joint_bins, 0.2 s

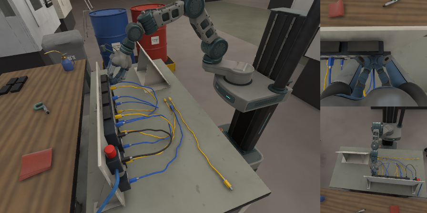R joints 49 -50 29 84 0 33 135, 753 -111 223, 57 1 -82, -56 -72 -41, 2, tips 0 -7 158, 9 0 159, 0 14 160, -14 0 160. Torso joints 588. Base. Camera 693 653 632, -18 -74 -65, -96 28 -6

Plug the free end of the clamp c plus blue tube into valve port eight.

125 132 132 122 127 133 128 0 128 128 128 128 128 128 128 128 128 128 128 128 128 128 128 128
